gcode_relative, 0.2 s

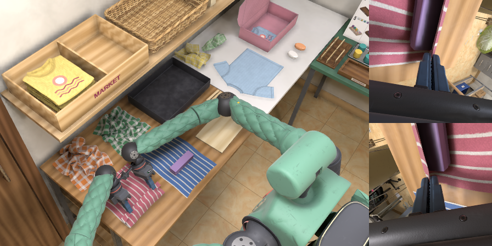R 622 139 865, -58 -3 -82, 82 4 -58, 2. L 613 292 867, -57 -3 -82, -82 -5 57, 2. Base. Camera -25 700 2474, 39 -46 -80, -73 -68 4

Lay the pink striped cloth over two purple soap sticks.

T1 G91 G1 X5.0 Y0.7 Z-3.0 A-0.1 B1.9 C0.0 S0.6
T2 G91 G1 X5.0 Y0.3 Z-4.1 A-0.4 B1.9 C0.0 S0.8
